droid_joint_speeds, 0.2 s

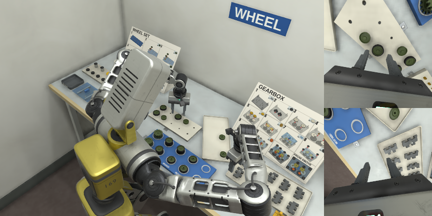R joints 124 56 -122 109 -74 82 -46, 416 -265 121, 0 0 -100, 100 5 0, 48. L joints 112 36 -121 95 107 -71 97, 471 182 63, 0 0 -100, -72 70 0, 51. Torso joints 321. Base. Camera -215 -588 1045, 44 59 -68, 80 -60 0

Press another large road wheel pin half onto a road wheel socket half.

[0.00, 0.00, 0.00, 0.00, 0.00, 0.00, 0.00, 0.56, -0.06, 0.00, -0.01, -0.01, -0.04, 0.05, 0.01, 0.54, 0.000, 0.000, 0.000, 0.00]
